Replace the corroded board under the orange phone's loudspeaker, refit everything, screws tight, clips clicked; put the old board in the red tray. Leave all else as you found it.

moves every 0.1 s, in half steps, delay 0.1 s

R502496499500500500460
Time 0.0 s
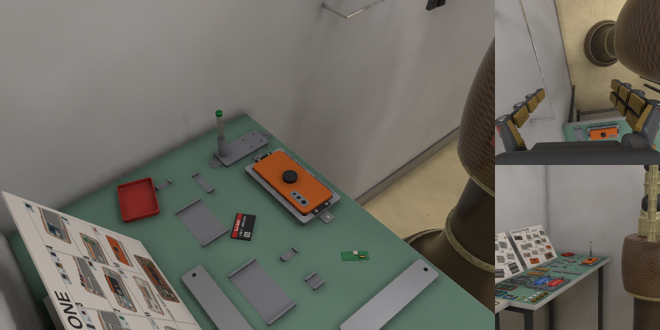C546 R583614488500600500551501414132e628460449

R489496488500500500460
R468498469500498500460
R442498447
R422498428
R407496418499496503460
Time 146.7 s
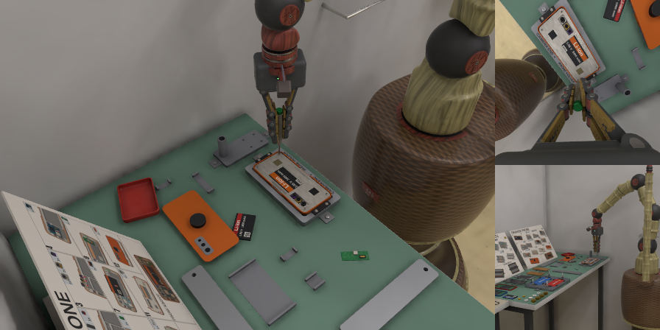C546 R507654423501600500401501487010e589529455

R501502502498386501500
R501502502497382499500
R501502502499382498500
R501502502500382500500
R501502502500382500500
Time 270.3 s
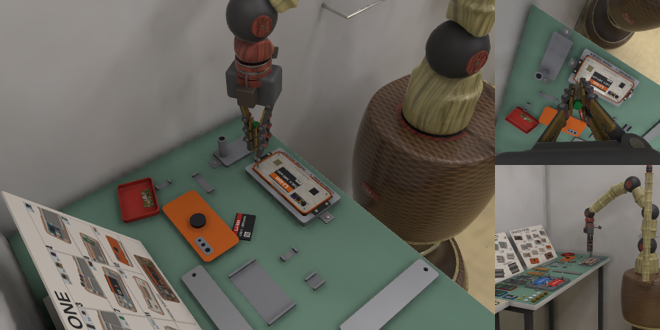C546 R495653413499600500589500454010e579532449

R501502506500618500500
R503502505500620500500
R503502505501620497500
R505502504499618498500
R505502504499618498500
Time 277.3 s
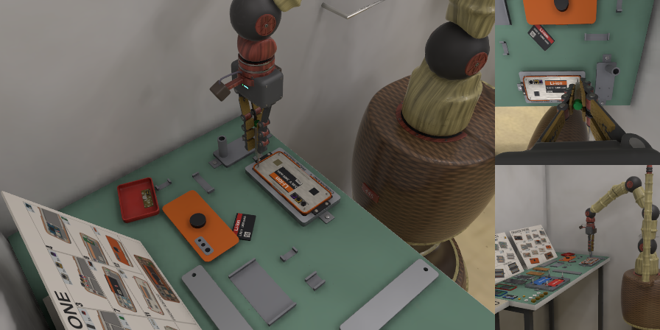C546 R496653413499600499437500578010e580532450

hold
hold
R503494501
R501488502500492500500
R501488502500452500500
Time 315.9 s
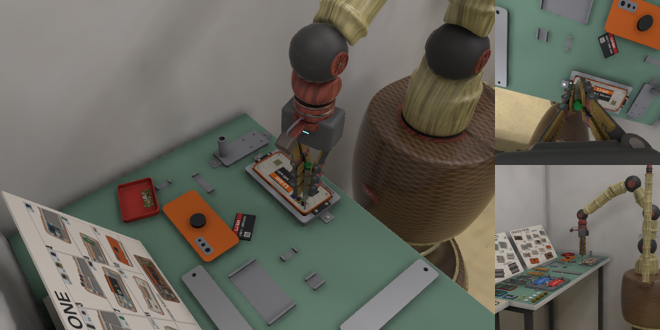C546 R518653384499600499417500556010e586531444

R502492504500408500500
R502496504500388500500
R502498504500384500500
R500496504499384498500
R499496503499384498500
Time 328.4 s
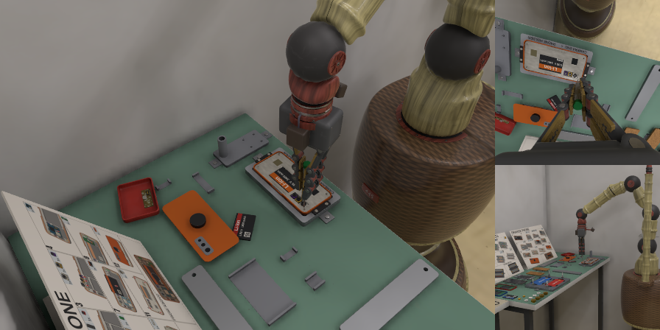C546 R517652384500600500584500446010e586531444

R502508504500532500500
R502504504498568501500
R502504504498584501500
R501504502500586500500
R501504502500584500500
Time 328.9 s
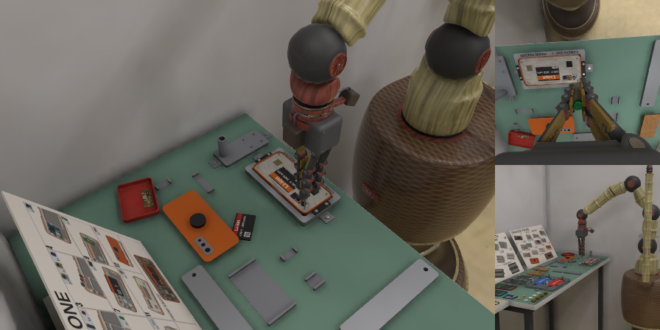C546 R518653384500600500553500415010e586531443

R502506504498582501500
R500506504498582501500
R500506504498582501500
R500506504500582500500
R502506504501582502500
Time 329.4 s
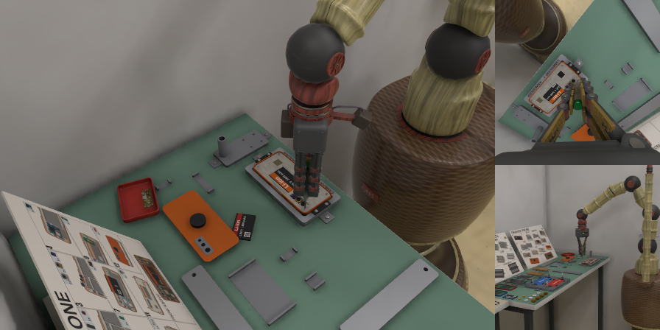C546 R518653384501600500481500402010e585531443

R502506504501582502500
R500506504499576503500
R500506504499548503500
hold
R500506504501504502500
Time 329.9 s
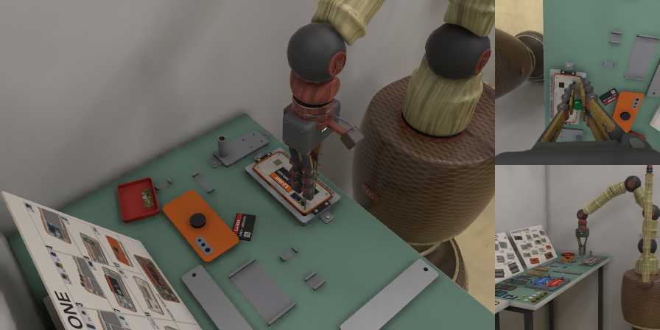C546 R518653384500600499430499428010e586531444

hold
hold
hold
R500506504501536502500
R500506504501566502500
R503504505501550502500
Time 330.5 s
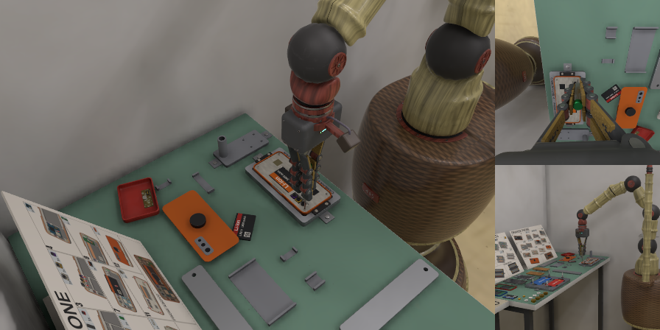C546 R518654384500600499419499441010e586531444

R501502506501520502500
hold
hold
R500502504500536500500
R502502504500564500500
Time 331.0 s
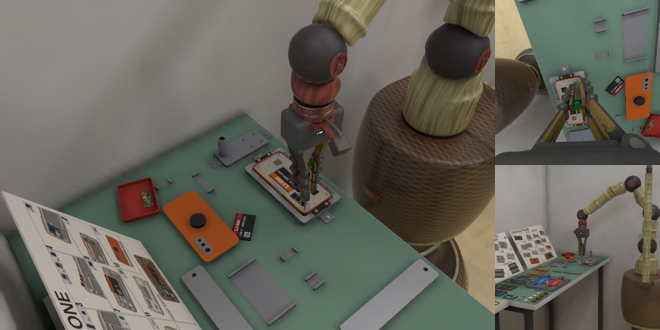C546 R518654384500600499410499457010e586531444

R502502504503550501500
hold
hold
R501502506500502500500
hold
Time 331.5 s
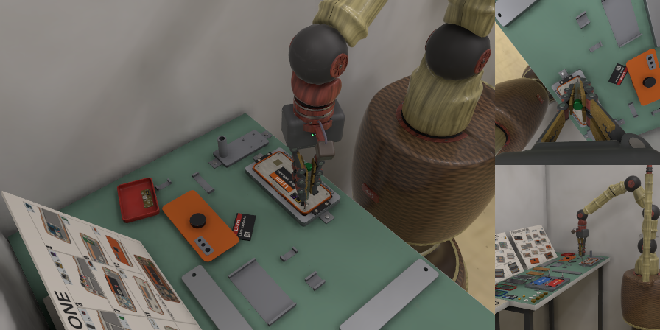C546 R518654384500600499401499483010e586531444

hold
R502502504500536500500
R502502504500564500500
R502502504502550499500
hold
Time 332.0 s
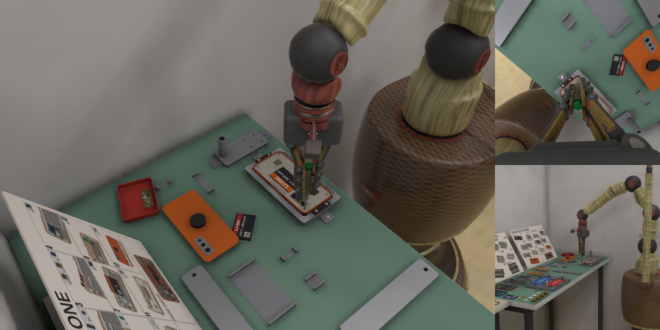C546 R518654384499600499401500511010e586531444

hold
hold
hold
R500502504500536500500
R502502504500566500500
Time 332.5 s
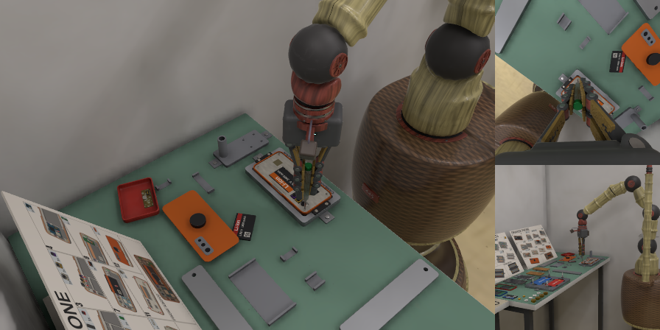C546 R518654384500600499402500517010e586531444

R502502504501550502500
R502502504501520502500
hold
hold
R500496504502496499500
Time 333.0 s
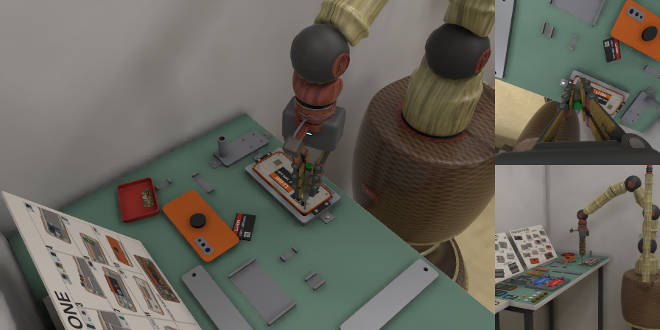C546 R518654384499600499410500544010e586531444

R499488503502490499500
R499478503
R502474504500490500500
R506484506498452501500
R508494507498410501500
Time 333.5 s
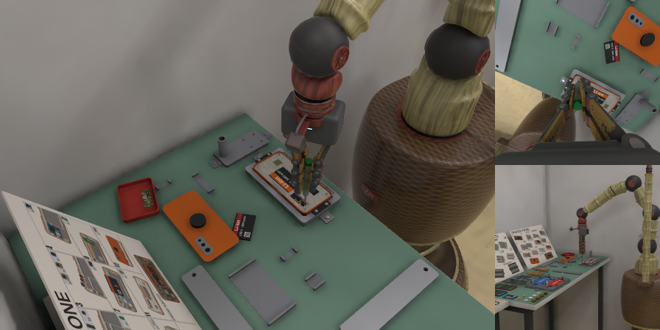C546 R518650384499600500406500534010e587531445

R509496509500390500500
R507496510500384500500
R507496510500384500500
R509498509500384500500
R509496509500384500500
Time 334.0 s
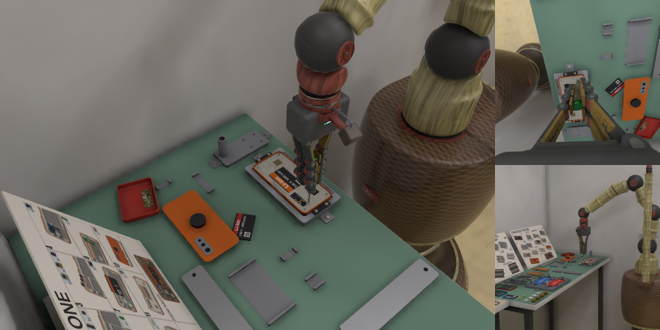C546 R520650386499600499422499437010e589530447

R509496509502384499500
R509496509502386499500
R509498509500386500500
R507496510499384498500
R507496510499384498500
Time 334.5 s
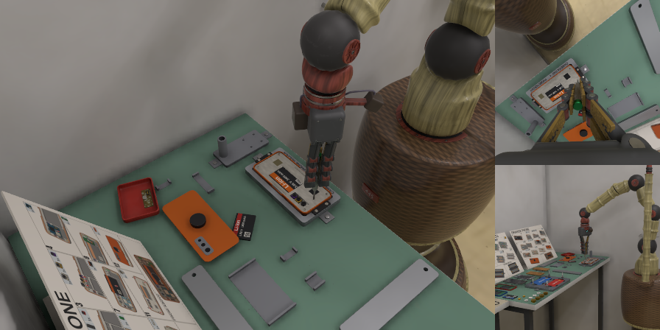C546 R523650387500600500518500402010e591530448

R509496509500384500500
R509498509500384500500
R509496509500384500500
R509496509500384500500
R509496509500384500500
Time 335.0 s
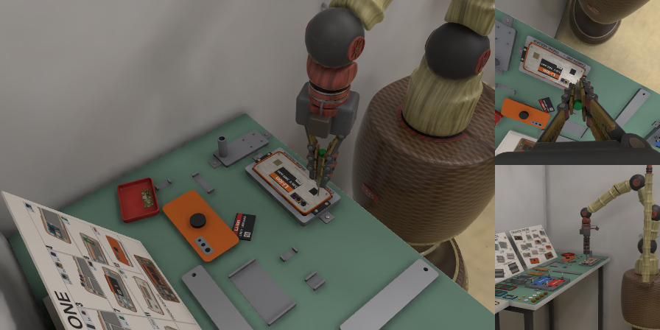C546 R525650389500600500595500469010e592529449

R509496509500384500500
R509498509500384500500
R509498509500384500500
R509496509500386500500
R509496509499386498500
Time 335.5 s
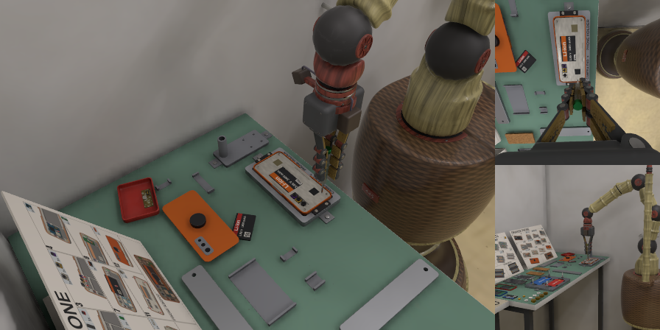C546 R527650391499600501572500569010e595529451

R510496511499384498500
R510496511500384500500
R509496509498384501500
R509496509500392500500
R506496506500432500500
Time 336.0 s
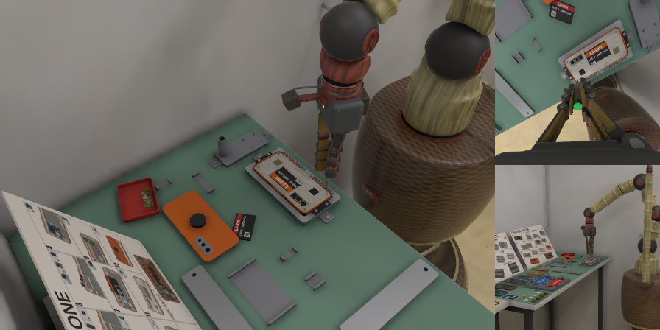C546 R529650392499600500474500597010e597528453

R502496504500474500500
hold
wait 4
R502498504
hold
hold
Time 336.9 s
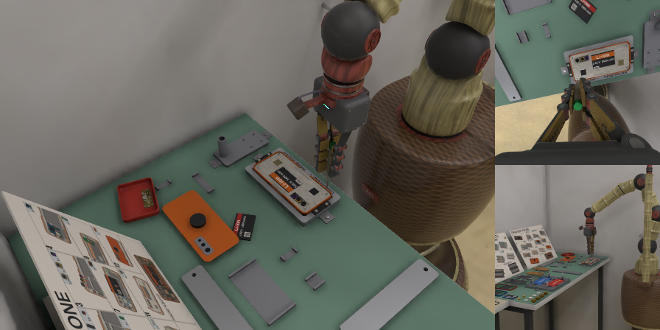C546 R530650393499600500455500589010e598528454

hold
R503504501
R503510501
R502514504
R502514504498508501500
R502508504498548501500
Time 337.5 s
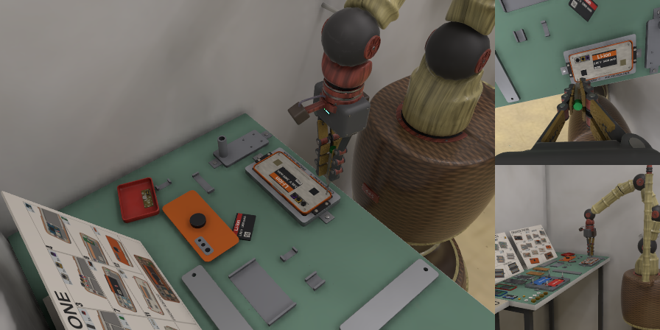C546 R530653393499600500456500590010e597529453

R501502502500592500500
R499502503499616498500
R499502503499620498500
R499502503500620500500
R500502504500620500500
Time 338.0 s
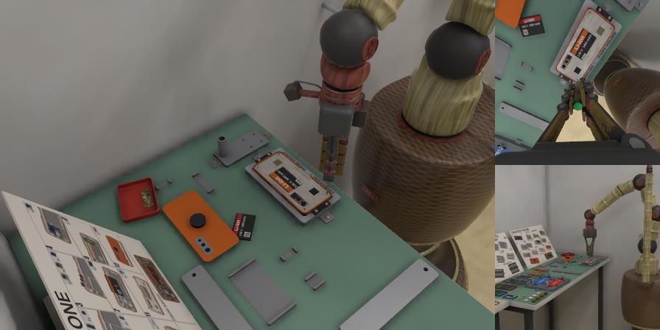C546 R530653393499600499542501591010e596529452

R500502504500620500500
R500502504500620500500
R500502504502620499500
R500502504502620499500
R501502506500622500500
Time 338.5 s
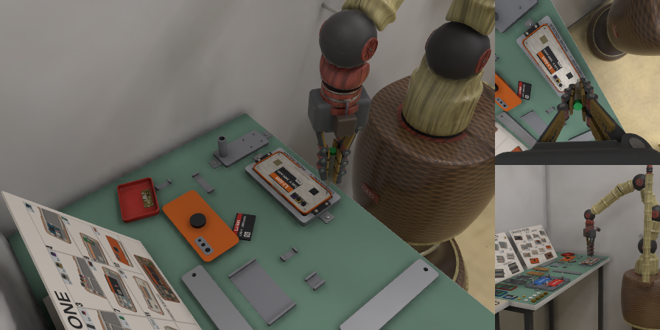C546 R530653393500600500600500503010e596529452

R501502506500622500500
R503502505500620500500
R503502505502620499500
R503502505502620499500
R503502505500620500500
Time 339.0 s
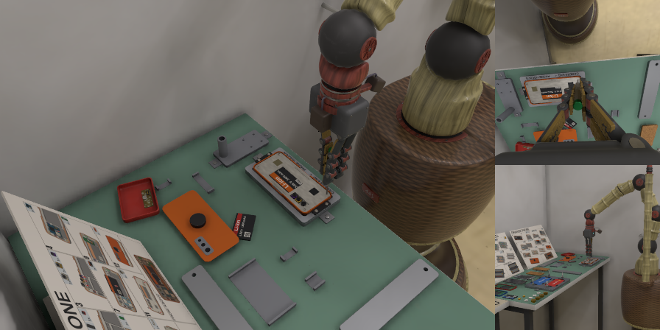C546 R530653393500600500547500412010e596529452

R503502505500620500500
R503502505500620500500
R503502505500620500500
R505502504500620500500
R505502504502620499500
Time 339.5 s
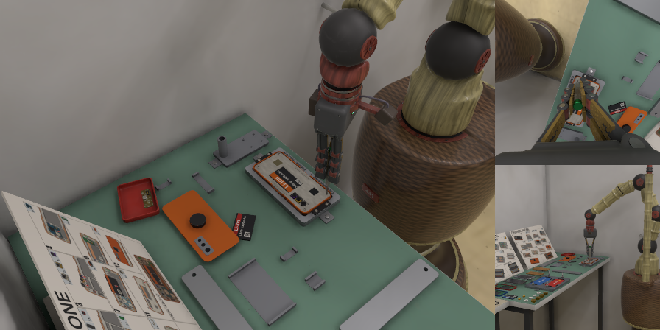C546 R530653393499600499442499418010e596529453

R504502503502620499500
R504502503500620500500
R504502503500620500500
R502502504499620498500
R502502504499612498500
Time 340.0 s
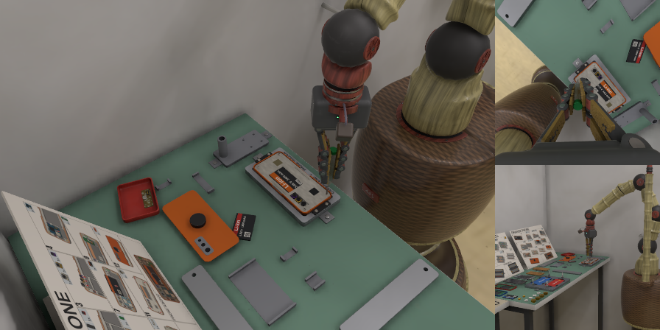C546 R530653393499600499401499515010e597529453

R502502504500572500500
hold
hold
hold
R502494504
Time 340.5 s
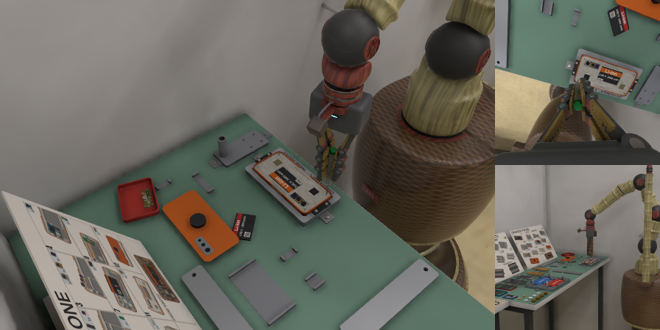C546 R530653393499600499416500555010e597529453

R501488502502492499500
R501486502500452500500
R502492504500410500500
R500496504500388500500
R500496504500384500500
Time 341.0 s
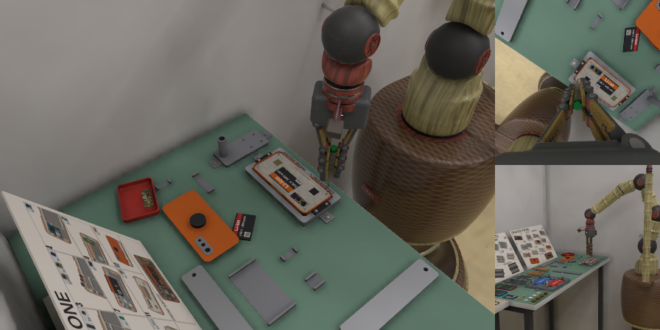C546 R530652393499600500401499513010e597529453

R499496503499384498500
R499496503499384498500
R499498503500384500500
R499496503500384500500
R499496503500384500500
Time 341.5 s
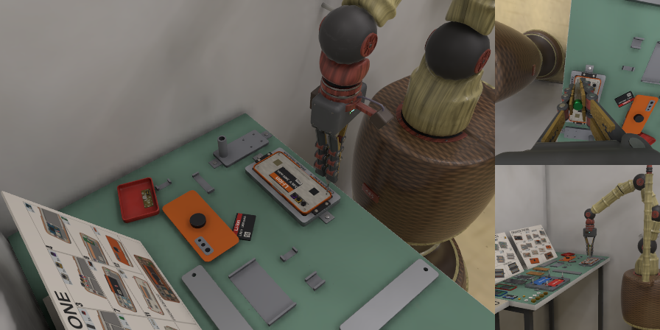C546 R530652393500600500442500419010e597529453

R499496503500384500500
R499498503500384500500
R499498503500382500500
R499496503500382500500
R501496502499384498500
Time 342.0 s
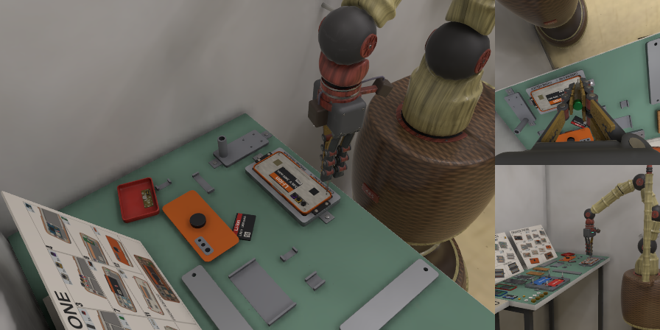C546 R530652393500600500545500411010e596529453

R500496500499384498500
R500498500500384500500
R501498502498384501500
R504498503498384501500
R501496502500384500500
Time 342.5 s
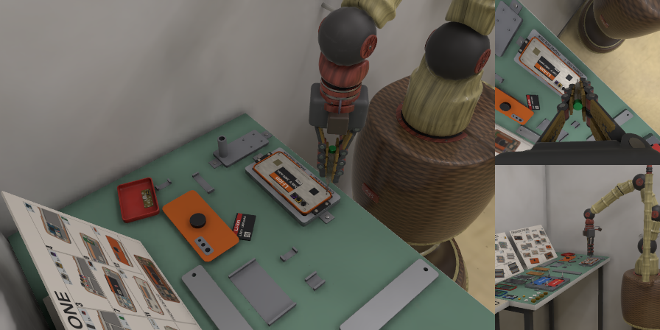C546 R530652393500600500600500497010e596529452

R501496502500382500500
R501496502500382500500
R502498504498392501500
R502504504498432501500
R502510504500482500500
